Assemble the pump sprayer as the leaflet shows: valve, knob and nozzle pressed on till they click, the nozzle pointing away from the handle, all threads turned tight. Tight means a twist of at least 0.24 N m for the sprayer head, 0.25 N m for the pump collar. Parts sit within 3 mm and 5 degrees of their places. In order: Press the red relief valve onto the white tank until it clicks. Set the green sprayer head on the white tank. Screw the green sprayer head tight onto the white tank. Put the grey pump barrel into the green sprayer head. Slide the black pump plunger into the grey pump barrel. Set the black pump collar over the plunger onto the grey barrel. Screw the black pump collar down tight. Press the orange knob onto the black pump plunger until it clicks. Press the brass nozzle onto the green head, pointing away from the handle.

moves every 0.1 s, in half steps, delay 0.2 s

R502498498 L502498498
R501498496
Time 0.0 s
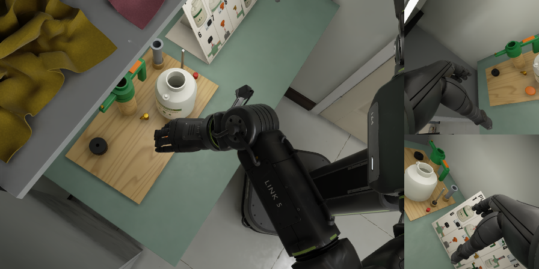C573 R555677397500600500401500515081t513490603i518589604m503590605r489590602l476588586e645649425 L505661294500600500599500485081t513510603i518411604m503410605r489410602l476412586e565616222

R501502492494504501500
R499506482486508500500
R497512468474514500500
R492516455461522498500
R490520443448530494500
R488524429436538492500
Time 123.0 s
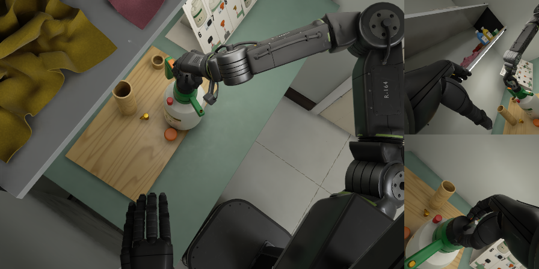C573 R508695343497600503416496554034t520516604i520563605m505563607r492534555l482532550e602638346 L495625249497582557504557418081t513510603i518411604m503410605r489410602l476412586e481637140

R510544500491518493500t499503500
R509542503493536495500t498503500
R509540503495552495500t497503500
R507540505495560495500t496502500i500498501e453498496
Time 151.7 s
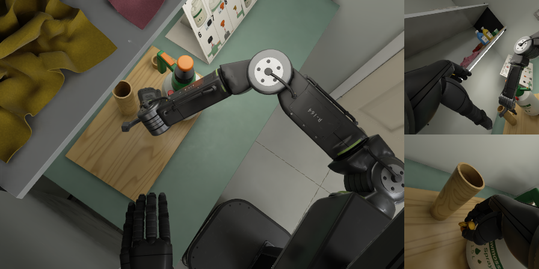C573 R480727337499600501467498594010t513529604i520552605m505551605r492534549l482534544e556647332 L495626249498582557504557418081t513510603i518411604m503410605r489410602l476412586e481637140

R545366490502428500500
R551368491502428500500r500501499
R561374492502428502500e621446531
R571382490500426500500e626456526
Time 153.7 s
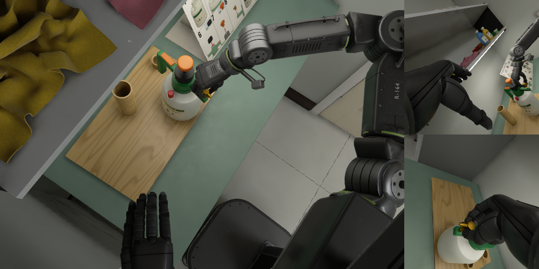C573 R521699336499600500404499471010t513528604i520552605m505551605r492535547l482535543e616644346 L495625249497582557504557418081t513510603i518411604m503410605r489410602l476412586e481637140

R501502496503498508500
R501508496504498510500
R502516498503498506500
R502522498
R502524498
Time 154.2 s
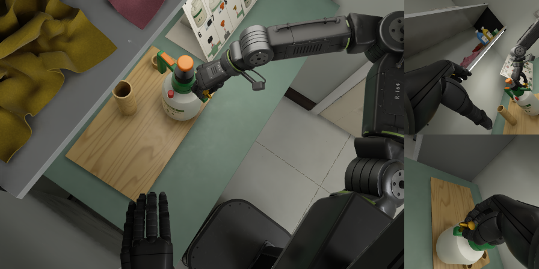C573 R521699336496600501404497471010t513528604i520552605m505550605r492535547l482535543e617644346 L495625249497582557504557418081t513510603i518411604m503410605r489410602l476412586e481637140

R502518498
hold
hold
hold
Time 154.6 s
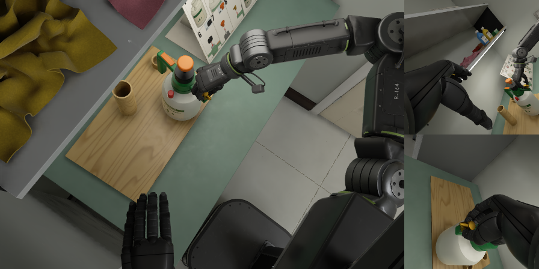C573 R521702336495600502405496470010t513528604i520551605m505550605r492535547l482535543e617645346 L495625249497582557504557418081t513510603i518411604m503410605r489410602l476412586e481637140

R500510500502500502500
R500512500504500501500
R500518500
R500522500504500499500
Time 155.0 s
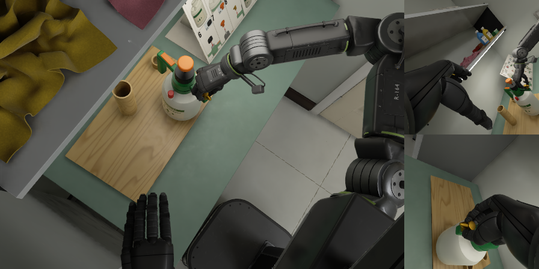C573 R521702336495600502405496470010t512528604i519551605m505550605r492535547l482535543e617646346 L495625249497582557504557418081t513510603i518411604m503410605r489410602l476412586e481637140

R500522500502500500500
R500514500
R502506502
R502498502
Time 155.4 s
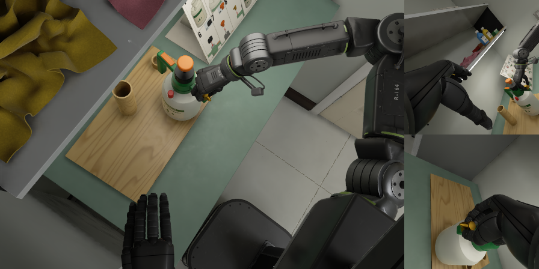C573 R520703336494600505405496470010t512528604i519551604m505550605r492535547l482535543e617646346 L495625249497582557504557418081t513510603i518411604m503410605r489410602l476412586e481637140

R500496502
Rt500519493r499501500
hold
hold
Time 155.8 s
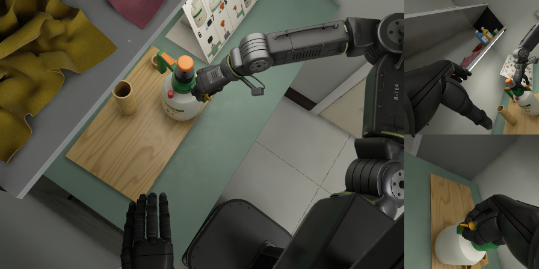C573 R520703336495600505405496470010t512528604i519551605m505550605r492535547l482535543e617646346 L495626249497582557504557418081t513510603i518411604m503410605r489410602l476412586e481637140

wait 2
Rt500514495i499494498m500493497
Rt500505499i500498500m500498499
Rt500499500i500501500m500501500
Rt500499500i500501500m500501500
Rt500498500i500502500m500502500
Rt500498500i500502500m500502500
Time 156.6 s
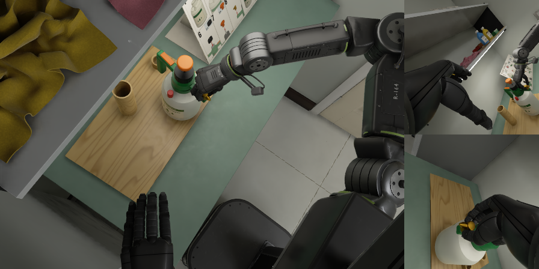C573 R520703336495600505405496470014t512526604i520553605m505552606r491536547l482535543e617646346 L495625249497582557504557418081t513510603i518411604m503410605r489410602l476412586e481637140

Rt500494500i500506500m500507500r500499501l500499501
Rt500489500i500511500m500512499r500500503
Rt500486500i500515500m500515499r500499505l500498504
R502498498i500510500r500499503l500499503
Rm500505500r500498504l501499505
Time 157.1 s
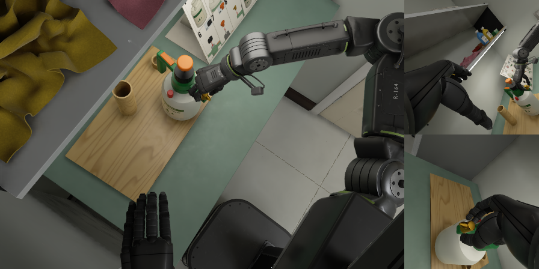C573 R520703336495600505405496470031t512518604i520562605m505561605r491536549l481534544e617646346 L495625249497582557504557418081t513510603i518411604m503410605r489410602l476412586e481637140

hold
Rr500499503
Rl500500501
Rr500500501l500500501
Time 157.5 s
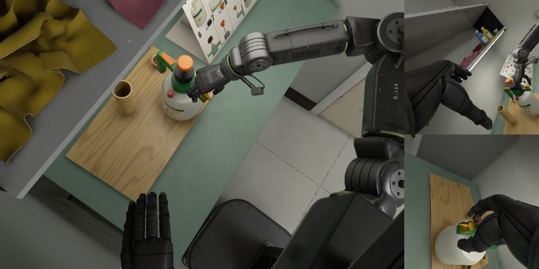C573 R520703336495600505405496470047t512510604i520569605m505569605r491533555l482533549e617646346 L495625249497582557504557418081t513510603i518411604m503410605r489410602l476412586e481637140

hold
R502494500
R502480500
R504462497
R505432495e507478495
R511408492e513470492
R527398481
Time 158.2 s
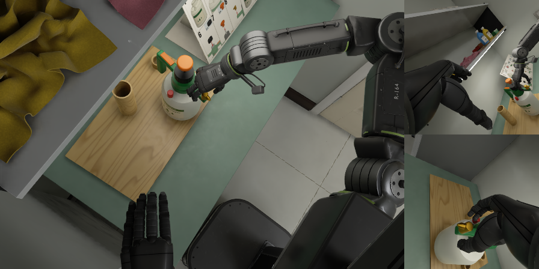C573 R520701336495600505405496470047t512510604i520569605m505569605r491533555l482533550e618645346 L495625249497582557504557418081t513510603i518411604m503410605r489410602l476412586e481637140

R544402470
R549418465
R544436470
R527458481
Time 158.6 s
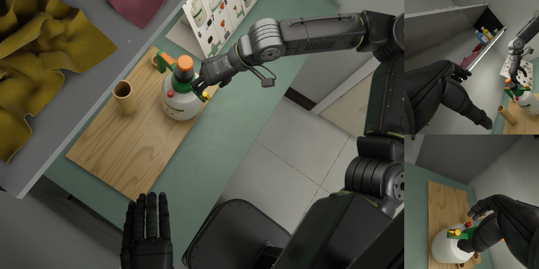C573 R523686334494600505405496470047t512510604i520569605m505569605r491533555l482533550e622642344 L495625249497582557504557418081t513510603i518411604m503410605r489410602l476412586e481637140

hold
hold
hold
hold
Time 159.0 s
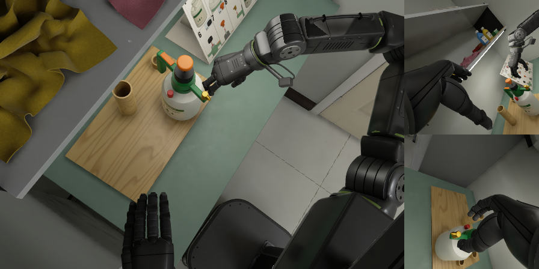C573 R529678331494600505405496470047t512510604i520569605m505569605r491533555l482533550e626641343 L495625249497582557504557418081t513510603i518411604m503410605r489410602l476412586e481637140

hold
hold
hold
hold
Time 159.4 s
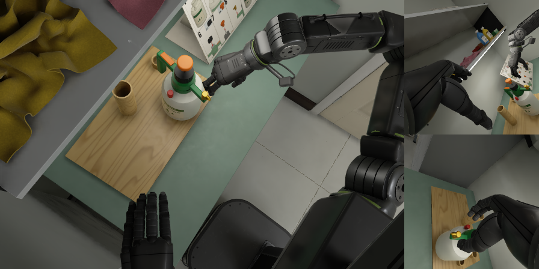C573 R529678331495600505405496470047t512510604i520569605m505569605r491533555l482533550e626641343 L495625249497582557504557418081t513510603i518411604m503410605r489410602l476412586e481637140

hold
hold
hold
hold
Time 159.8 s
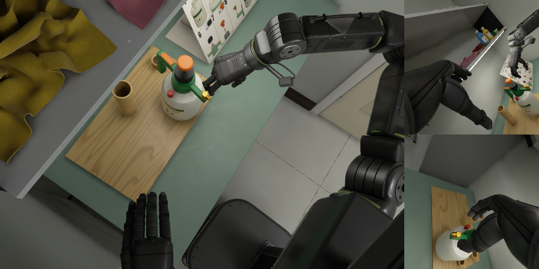C573 R529678331495600505405496470047t512510604i520569605m505569605r491533555l482533550e626641343 L495625249497582557504557418081t513510603i518411604m503410605r489410602l476412586e481637140

hold
hold
hold
hold
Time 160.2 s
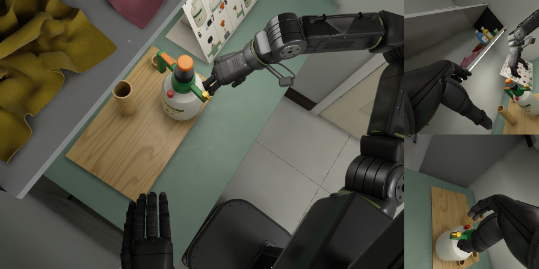C573 R529678331495600505405496470047t512510604i520569605m505569605r491533555l482533550e626641343 L495625249497582557504557418081t513510603i518411604m503410605r489410602l476412586e481637140

done
